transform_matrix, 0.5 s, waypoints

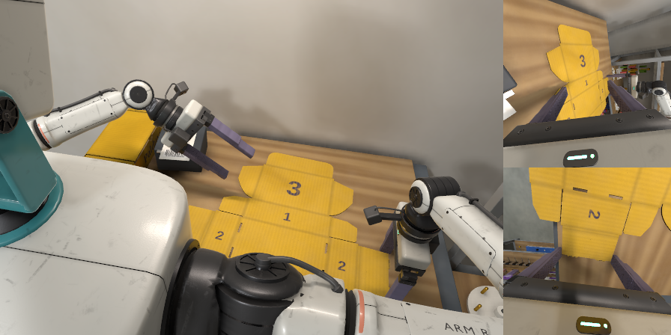R 324 -496 826, 0 -1 -100, 100 -7 0, 122. L 490 -133 929, -4 -82 -57, -7 -57 82, 100. Base. Camera -100 -248 1517, 70 9 -71, 17 -99 4
right matrix: 0.075 0.997 0.000 0.324 0.997 -0.075 -0.005 -0.496 -0.005 0.000 -1.000 0.826; gripper: 0.122
left matrix: 0.996 -0.074 -0.040 0.490 -0.075 -0.571 -0.817 -0.133 0.037 0.817 -0.575 0.929; gripper: 0.100
base: 0.000 0.000 0.000

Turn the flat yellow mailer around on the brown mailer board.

right matrix: 0.054 0.999 0.000 0.350 0.999 -0.054 -0.003 -0.489 -0.003 0.000 -1.000 0.825; gripper: 0.120
left matrix: 0.998 -0.059 -0.023 0.507 -0.053 -0.572 -0.819 -0.123 0.035 0.818 -0.574 0.929
base: -0.013 0.000 -0.037
